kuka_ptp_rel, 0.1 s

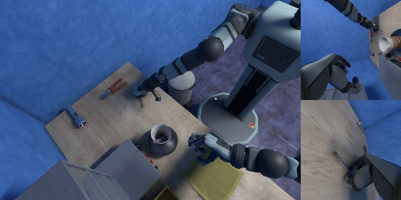R joints 107 -12 -37 89 -6 2 43, 567 -398 -2, -9 -15 -98, 79 -61 2, 0, tips 15 30 90, 16 46 91, 6 37 56, -8 34 50. L joints 127 2 -4 58 -63 -7 -70, 674 27 318, 71 -36 -60, 22 93 -29, 21, tips 13 -16 91, 13 -63 92, 6 -37 62, -8 -34 55. Torso joints 767. Camera 810 54 896, -26 -39 -88, -72 69 -9

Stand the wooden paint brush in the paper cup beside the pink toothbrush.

R: PTP_REL {A1 1.17, A2 -0.11, A3 -0.19, A4 1.05, A5 -0.74, A6 0.47, A7 -0.79}
R: GRIP(0.5)
R: SET_middle({middle_x 0.0, middle_y 0.0, middle_z -1.1})
R: SET_ring({ring_x 0.0, ring_y 0.5, ring_z -1.0})
L: PTP_REL {A1 0.11, A2 -0.01, A3 -0.05, A4 0.19, A5 -0.03, A6 0.07, A7 -0.07}
L: GRIP(21.8)
